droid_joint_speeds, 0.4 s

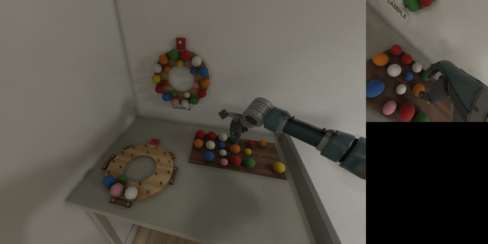R joints 83 61 -85 93 59 -64 51, 631 -309 98, 0 1 -100, 98 -21 0, 42, tips 15 18 125, 23 75 126, 6 75 126, -10 40 66, -21 40 59. Torso joints 668. Base. Head -7 36. Camera 141 -16 556, 81 -10 -58, -13 -99 0

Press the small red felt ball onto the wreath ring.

[-0.04, 0.07, 0.02, -0.52, 0.25, 0.25, -0.51, 0.57, 0.000, 0.000, 0.000, 0.000, 0.000, 0.000, 0.000, 0.000, 0.000, 0.000, 0.000, 0.000, 0.000, 0.000, 0.000, 0.006, 0.000, 0.000, 0.000, 0.00, 0.00]
